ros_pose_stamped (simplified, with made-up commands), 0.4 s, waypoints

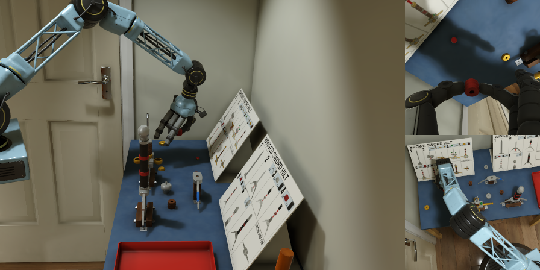R 784 174 118, -16 19 -97, -90 -44 6, 25, tips 0 -26 158, 30 100 175, 0 22 160, -30 98 175. Camera 113 -1361 791, 42 82 -37, 90 -44 4
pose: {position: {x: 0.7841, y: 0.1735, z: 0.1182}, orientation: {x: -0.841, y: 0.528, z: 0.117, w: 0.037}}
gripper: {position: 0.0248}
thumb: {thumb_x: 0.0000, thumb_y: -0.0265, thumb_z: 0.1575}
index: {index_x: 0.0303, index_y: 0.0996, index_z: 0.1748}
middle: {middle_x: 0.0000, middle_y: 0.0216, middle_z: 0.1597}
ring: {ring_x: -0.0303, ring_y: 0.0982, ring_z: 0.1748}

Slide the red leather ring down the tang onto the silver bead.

pose: {position: {x: 0.7060, y: 0.1617, z: 0.2154}, orientation: {x: -0.840, y: 0.528, z: 0.117, w: 0.032}}
gripper: {position: 0.0101}
thumb: {thumb_x: 0.0000, thumb_y: -0.0232, thumb_z: 0.1563}
index: {index_x: 0.0303, index_y: 0.0992, index_z: 0.1750}
middle: {middle_x: 0.0000, middle_y: 0.0158, middle_z: 0.1575}
ring: {ring_x: -0.0303, ring_y: 0.0948, ring_z: 0.1764}
